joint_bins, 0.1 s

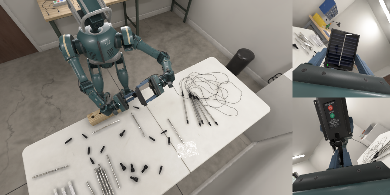R joints 55 -11 -22 54 -60 64 -36, 557 151 1044, -8 92 39, 70 33 -63, 12. L joints 70 48 -43 78 -42 50 -17, 606 188 1117, 41 -91 5, -71 -28 65, 87. Torso joints 267. Base. Camera 975 74 1770, -46 17 -87, 28 96 4

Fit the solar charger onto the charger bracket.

128 128 128 128 128 128 128 0 128 128 128 128 128 128 128 180 128 128 128 128
